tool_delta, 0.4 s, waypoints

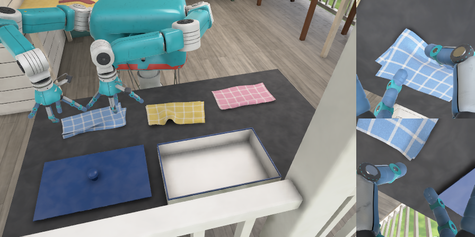R -445 606 674, 0 100 0, 13 0 -99, 34, tips 0 -24 123, 96 0 109, 0 24 123, -91 0 113. L -246 606 716, 0 100 -1, 13 -1 -99, 34, tips 0 23 123, 96 0 109, 0 -24 123, -96 0 109. Base. Camera 719, -2 69 73, 100 3 0

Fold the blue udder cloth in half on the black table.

R492462544500500503487t500508500i500500500m500493500r495500496 L500500496500500500483t500491500i500500500m500509500r499500500 B500500500
